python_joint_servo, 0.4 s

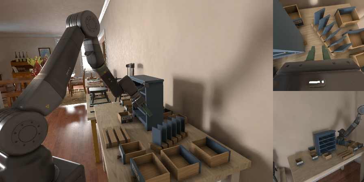R joints -83 48 92 -57 37 95, 280 558 931, 53 19 -83, 52 -84 14, 24. Torso joints 488. Base. Camera 533 -231 1252, -38 90 -21, 93 38 -4
arm.servo_j([-1.442, 0.846, 1.603, -0.988, 0.643, 1.652])
arm.gripper.move(0.024)
torso.move(0.488)
base.move(0.000, 0.000, 0.000)

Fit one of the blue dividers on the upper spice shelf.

arm.servo_j([-1.296, 0.850, 1.365, -0.411, 0.749, 1.497])
